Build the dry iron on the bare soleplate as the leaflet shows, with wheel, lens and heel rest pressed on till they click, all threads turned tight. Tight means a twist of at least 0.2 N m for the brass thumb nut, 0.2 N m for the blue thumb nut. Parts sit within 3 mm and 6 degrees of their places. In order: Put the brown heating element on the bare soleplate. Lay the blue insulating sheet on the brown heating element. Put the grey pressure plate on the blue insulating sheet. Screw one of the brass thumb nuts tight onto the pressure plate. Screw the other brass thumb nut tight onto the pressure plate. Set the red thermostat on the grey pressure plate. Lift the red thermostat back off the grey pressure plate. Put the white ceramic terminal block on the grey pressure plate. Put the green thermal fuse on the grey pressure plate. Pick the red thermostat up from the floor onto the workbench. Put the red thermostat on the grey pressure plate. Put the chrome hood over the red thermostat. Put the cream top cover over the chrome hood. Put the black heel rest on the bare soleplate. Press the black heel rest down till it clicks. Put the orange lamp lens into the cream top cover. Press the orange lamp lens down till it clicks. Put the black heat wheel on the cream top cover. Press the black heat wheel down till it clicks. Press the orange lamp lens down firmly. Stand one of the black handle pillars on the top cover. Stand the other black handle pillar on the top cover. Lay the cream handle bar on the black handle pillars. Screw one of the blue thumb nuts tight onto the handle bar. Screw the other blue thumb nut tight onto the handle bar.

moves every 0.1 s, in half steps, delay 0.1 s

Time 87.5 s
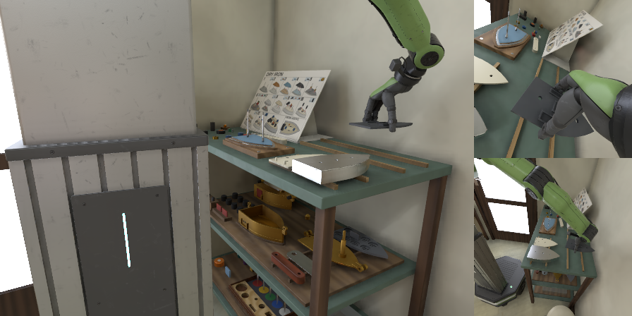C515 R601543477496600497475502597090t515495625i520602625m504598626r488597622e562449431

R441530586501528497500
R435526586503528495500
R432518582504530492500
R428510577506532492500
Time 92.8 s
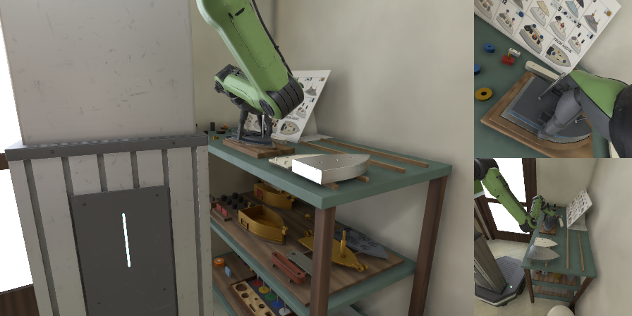C515 R515557520498600500587502549090t515495625i521602625m504598626r488597622e528518442

hold
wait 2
R498500501t500512502i500495502m500496500r500498500
Rt499500500i500501500m500500501r500500501
R497500499500500500500t500499500i500501500m500502500r500502500
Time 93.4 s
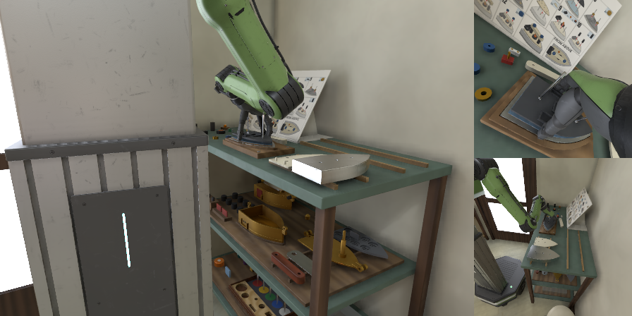C515 R515557520498600500587502549091t515494625i521603625m504598626r488597622e528518441

Rt500498500i500501500m500503500r500503500
Rt500497499i500502499m500503499r500504500
Rt500497499m500503500r500504500
hold
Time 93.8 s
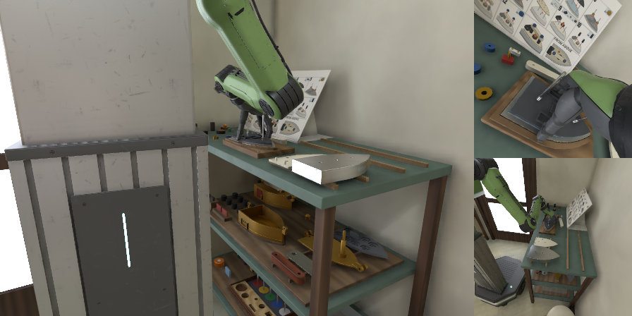C515 R515557520498600500587502549096t515491624i521602625m504603625r487602623e528518441

hold
Ri500503499
Ri500504499
hold
